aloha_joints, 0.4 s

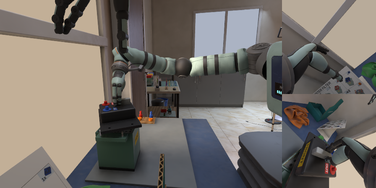R joints 81 37 -43 61 128 -96 -28, 607 -90 251, 10 3 -99, -1 100 3, 7, tips 5 29 103, 20 46 105, 7 51 106. L joints 130 85 -98 114 -127 72 -135, 538 240 444, 34 0 -94, -94 0 -34, 81, tips 13 10 103, 18 -89 104, 3 -90 105. Torso joints 256. Base. Camera 426 501 413, 15 -96 -22, -99 -15 -4
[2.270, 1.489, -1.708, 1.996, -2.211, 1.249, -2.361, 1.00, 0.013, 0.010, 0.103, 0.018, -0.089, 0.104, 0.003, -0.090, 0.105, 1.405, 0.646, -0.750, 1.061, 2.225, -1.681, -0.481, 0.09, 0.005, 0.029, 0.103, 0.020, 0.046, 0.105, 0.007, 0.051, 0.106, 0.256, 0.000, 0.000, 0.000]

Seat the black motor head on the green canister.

[2.270, 1.490, -1.708, 1.998, -2.211, 1.249, -2.361, 1.00, 0.013, 0.010, 0.103, 0.018, -0.089, 0.104, 0.003, -0.090, 0.105, 1.435, 0.597, -0.719, 0.934, 2.328, -1.813, -0.645, 0.00, 0.017, 0.069, 0.077, 0.015, 0.027, 0.096, 0.003, 0.024, 0.089, 0.257, 0.000, 0.000, 0.000]
